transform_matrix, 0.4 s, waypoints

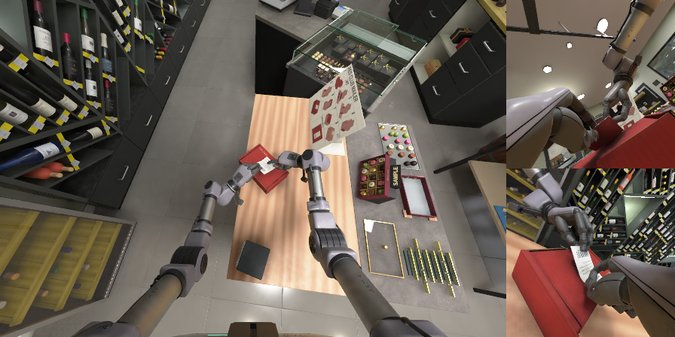R 580 -138 951, 9 19 -98, 45 87 21, 0, tips 33 78 95, 26 110 122, 5 40 64, -11 38 59, -27 36 54. L 558 -28 984, 60 -67 -42, -28 32 -91, 0, tips 15 -41 123, 21 -52 125, 5 -52 125, -12 -43 56, -28 -40 51. Base. Head 0 66. Camera 219 0 1748, 41 0 -91, 0 -100 0
right matrix: -0.887 0.453 0.094 0.580 0.463 0.867 0.186 -0.138 0.003 0.209 -0.978 0.951; gripper: 0.000; thumb: 0.033 0.078 0.095; index: 0.026 0.110 0.122; middle: 0.005 0.040 0.064; ring: -0.011 0.038 0.059; little: -0.027 0.036 0.054
left matrix: -0.746 -0.283 0.604 0.558 -0.666 0.317 -0.675 -0.028 -0.001 -0.905 -0.425 0.984; gripper: 0.000; thumb: 0.015 -0.041 0.123; index: 0.021 -0.052 0.125; middle: 0.005 -0.052 0.125; ring: -0.012 -0.043 0.056; little: -0.028 -0.040 0.051
base: 0.000 0.000 0.000
head: 0.001 1.153

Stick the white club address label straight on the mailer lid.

right matrix: -0.887 0.453 0.095 0.579 0.463 0.867 0.186 -0.137 0.001 0.209 -0.978 0.942
left matrix: -0.746 -0.282 0.603 0.558 -0.666 0.317 -0.675 -0.029 -0.001 -0.905 -0.425 0.984; thumb: 0.017 -0.051 0.119; index: 0.020 -0.046 0.122; middle: 0.005 -0.047 0.121; little: -0.027 -0.039 0.051
head: -0.001 1.153
